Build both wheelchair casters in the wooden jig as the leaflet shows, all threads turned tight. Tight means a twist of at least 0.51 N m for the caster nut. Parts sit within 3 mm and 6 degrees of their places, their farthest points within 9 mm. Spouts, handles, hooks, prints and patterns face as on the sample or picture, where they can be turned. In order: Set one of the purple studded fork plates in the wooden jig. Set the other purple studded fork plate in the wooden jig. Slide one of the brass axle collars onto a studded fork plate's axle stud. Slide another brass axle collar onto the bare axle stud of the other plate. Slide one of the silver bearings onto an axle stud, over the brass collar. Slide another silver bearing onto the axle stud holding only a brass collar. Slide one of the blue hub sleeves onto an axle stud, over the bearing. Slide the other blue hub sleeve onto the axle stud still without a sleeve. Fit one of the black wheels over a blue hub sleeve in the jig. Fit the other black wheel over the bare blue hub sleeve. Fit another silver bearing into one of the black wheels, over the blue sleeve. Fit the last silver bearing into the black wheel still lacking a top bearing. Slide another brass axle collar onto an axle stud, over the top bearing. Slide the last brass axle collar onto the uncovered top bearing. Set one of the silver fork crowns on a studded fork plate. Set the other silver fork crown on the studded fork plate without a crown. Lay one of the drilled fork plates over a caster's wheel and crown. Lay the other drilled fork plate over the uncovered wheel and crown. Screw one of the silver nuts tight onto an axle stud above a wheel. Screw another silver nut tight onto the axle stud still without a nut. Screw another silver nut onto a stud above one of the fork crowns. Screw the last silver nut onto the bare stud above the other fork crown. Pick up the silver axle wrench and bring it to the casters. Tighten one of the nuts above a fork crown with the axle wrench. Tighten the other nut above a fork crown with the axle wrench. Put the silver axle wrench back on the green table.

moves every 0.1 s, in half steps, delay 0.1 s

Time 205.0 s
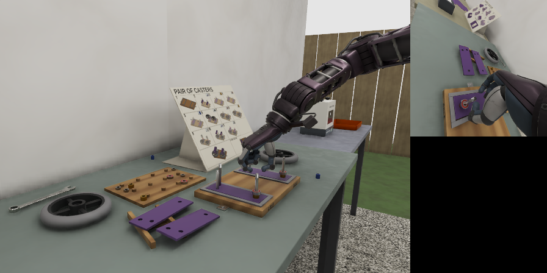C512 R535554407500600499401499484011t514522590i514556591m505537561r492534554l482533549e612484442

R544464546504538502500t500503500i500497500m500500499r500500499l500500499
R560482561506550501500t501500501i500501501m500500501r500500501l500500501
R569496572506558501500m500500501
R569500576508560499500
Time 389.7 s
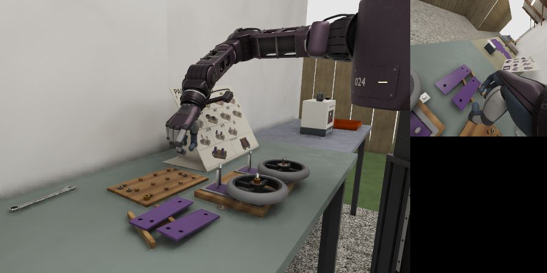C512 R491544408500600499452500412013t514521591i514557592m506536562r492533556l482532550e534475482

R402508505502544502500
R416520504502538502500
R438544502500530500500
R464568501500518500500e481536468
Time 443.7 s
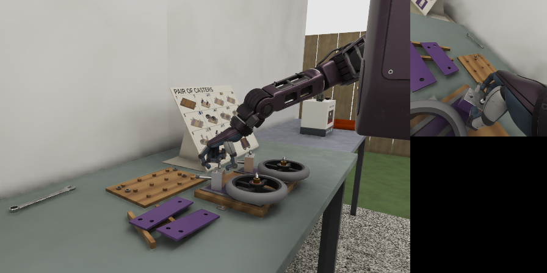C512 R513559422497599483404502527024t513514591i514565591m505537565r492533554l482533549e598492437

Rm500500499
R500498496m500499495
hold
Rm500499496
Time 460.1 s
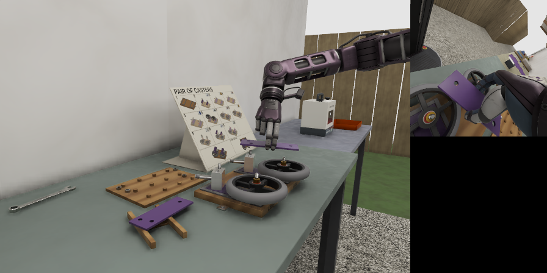C512 R548543431494600504477503403045t513508605i520566605m505566605r492536547l482535543e617483448

hold
hold
R501500506500508498500
R500506520498518498500
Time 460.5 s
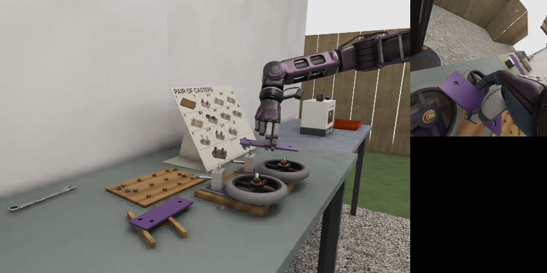C512 R548543432494600504477503403045t513508605i520566606m505566605r491536547l482535543e617483448

R502512540496532496500
R501516552495544494500
R501516554495546492500
R500514544495538494500
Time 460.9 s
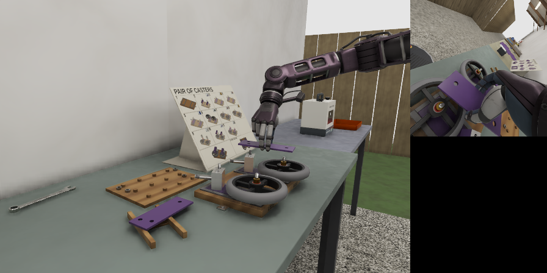C512 R548547442499600502450501413045t513508605i520566606m505566605r491536547l482535543e619484448

R500508526498522498500
hold
R502498498500502500500
hold
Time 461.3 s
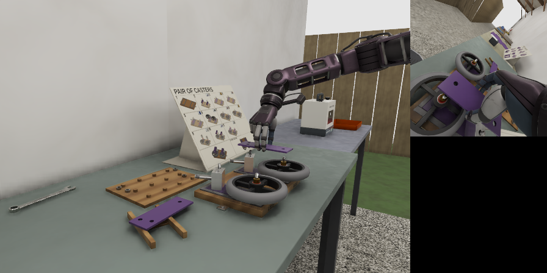C512 R548548446500600500442500419045t513508605i520566606m505566605r491536547l482535543e619484448

hold
R504504504
R507512509502500500500
R509518513504500502500
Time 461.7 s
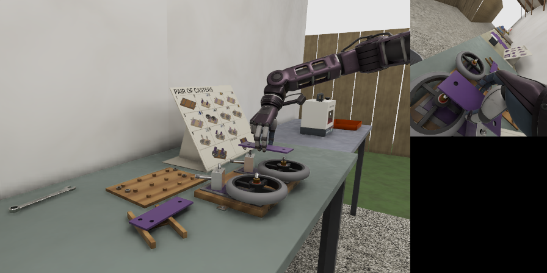C512 R548549446500600500442500419045t513508605i520566606m505566605r491536547l482535543e619484448

R507520513
R505516510
R502512502
R500506498
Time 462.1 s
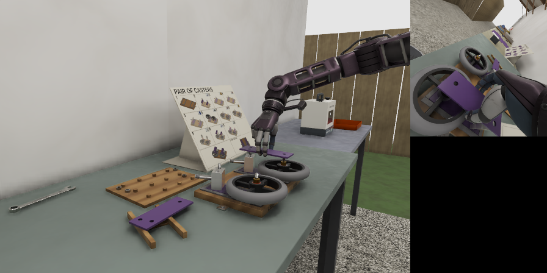C512 R550553449500600502442501419045t513508605i520566606m505566605r491536547l482535543e619485448

R498502498
hold
R500500496
R503500494
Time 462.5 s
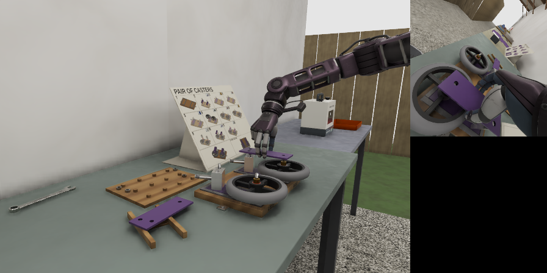C512 R549554449500600502442501419045t513508605i520566606m505566605r491536547l482535543e619485448

hold
R504498500
hold
R502500500
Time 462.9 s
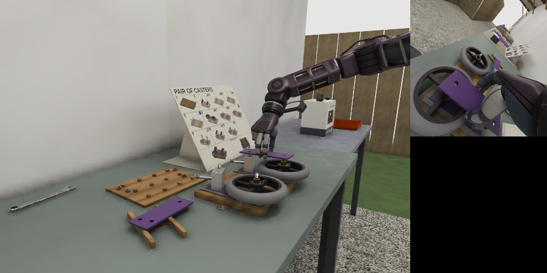C512 R550554449500600502442501419045t512508605i520566606m505566605r491536547l482535543e619485448

R500500500
R498500498
hold
R500500496
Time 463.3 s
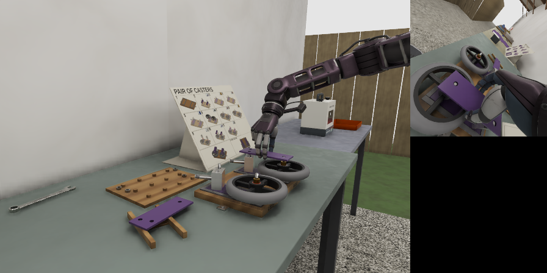C512 R550555449500600502442501419045t512508605i520566606m505566605r491536547l482535543e619486448

R502500496
Ri498488498m500487496
hold
hold
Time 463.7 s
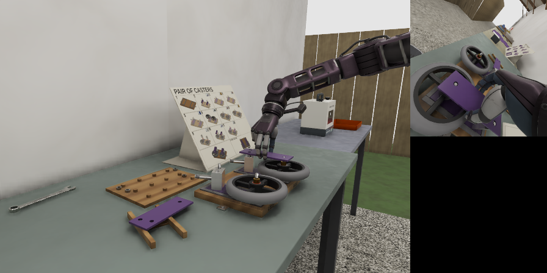C512 R550555449500600502442501419045t512508605i520566605m505566605r491536547l482535543e619486448

R500502498
R500506498
R500508498
R498506498
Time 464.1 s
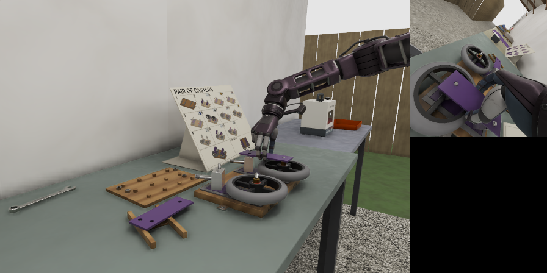C512 R550556449500600502442501419045t512508605i519566605m505566605r491536547l482535543e618486448

hold
R500500496
R501500494
R504500496
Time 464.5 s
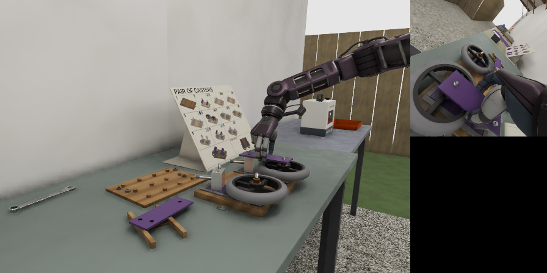C512 R550557449499600502442501419045t512508605i519566605m505566605r491536547l482535543e618486448

R504500498
R504500500
R502500502
R498500502
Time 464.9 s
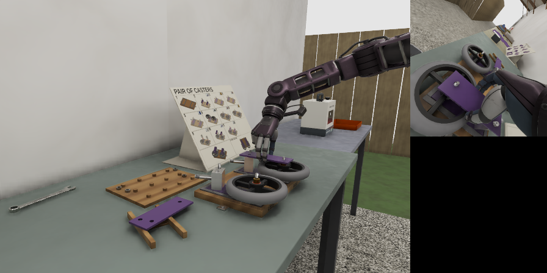C512 R550557449500600502442501419045t512508605i519566605m505566605r491536547l482535543e618486448

hold
R498498496
hold
R502500496
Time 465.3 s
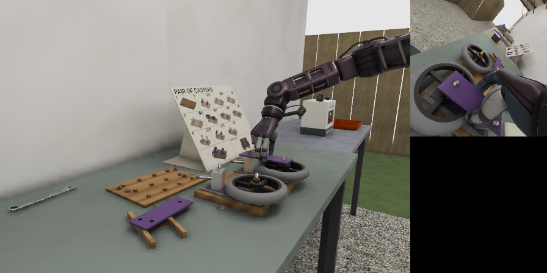C512 R550557449500600502442501419045t512508605i519566605m505566605r491536547l482535543e618487447

hold
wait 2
Rt501519498i500492499m500490498
Rt500506500i500497500m500497500
Rt500499500i500501500m500501500
